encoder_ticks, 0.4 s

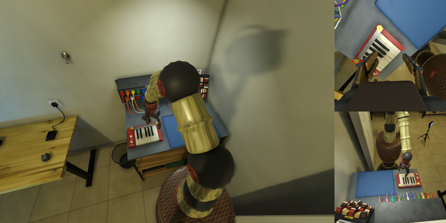R joints 7 8 35 98 1 38 57, 538 -61 180, 1 1 -100, -91 -42 -1, 80. Torso joints 273. Base. Camera 42 148 960, 54 -36 -76, -55 -84 0
2132,2142,2450,3163,2061,2479,2692,80,273,0,0,2048

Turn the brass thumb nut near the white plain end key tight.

done
